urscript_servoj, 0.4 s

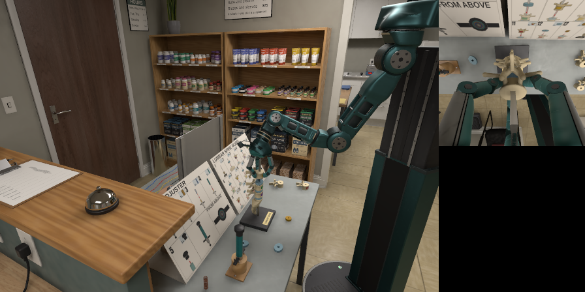R joints 32 19 95 27 -85 139, 488 -192 242, 0 0 -100, -97 -24 0, 35, tips 0 -26 152, 25 14 152, -20 12 152. Torso joints 833. Base. Camera 966 709 780, -29 -88 -37, -95 32 -3
servoj([0.5508, 0.3358, 1.6622, 0.4750, -1.4763, 2.4322])
rq_move(195)
set_thumb([0.000, -0.026, 0.152])
set_index([0.025, 0.014, 0.152])
set_middle([-0.020, 0.012, 0.152])
set_torso([0.833])
set_base([0.000, 0.000, 0.0000])

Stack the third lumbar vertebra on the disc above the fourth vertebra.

servoj([0.5509, 0.3357, 1.6637, 0.4749, -1.4772, 2.4326])
rq_move(190)
set_thumb([0.000, -0.028, 0.152])
set_index([0.026, 0.014, 0.152])
set_middle([-0.021, 0.012, 0.152])
set_base([0.000, 0.000, 0.0003])
